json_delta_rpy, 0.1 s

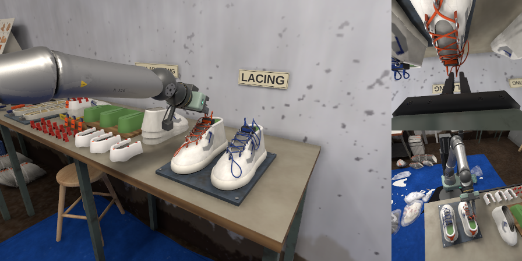R 685 39 165, 87 1 -49, -1 100 0, 12. Base. Camera 69 -349 374, 77 52 -36, 56 -83 0

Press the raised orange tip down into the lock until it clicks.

{"arm": {"position": {"x": 3.7, "y": 0.1, "z": -2.0}}}
